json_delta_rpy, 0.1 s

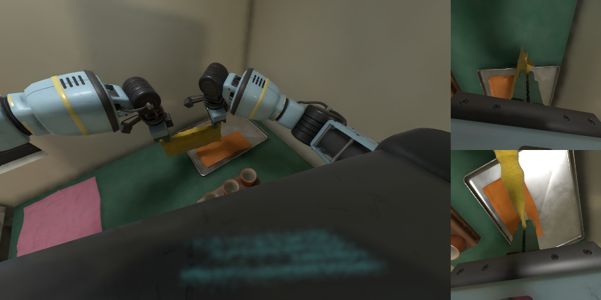R 546 -107 170, 15 1 -99, 98 10 15, 2. L 530 85 171, 16 1 -99, 98 9 16, 2. Base. Camera 115 -21 608, 56 -17 -81, -29 -96 0

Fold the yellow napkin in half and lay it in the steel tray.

{"right": {"position": {"x": 12.4, "y": -8.4, "z": -0.7}, "rotation": {"roll": 0.1, "pitch": -0.1, "yaw": 0.7}, "grip": 0.00}, "left": {"position": {"x": 7.5, "y": -9.3, "z": -1.4}, "rotation": {"roll": 0.0, "pitch": -0.1, "yaw": 1.0}, "grip": 0.01}}
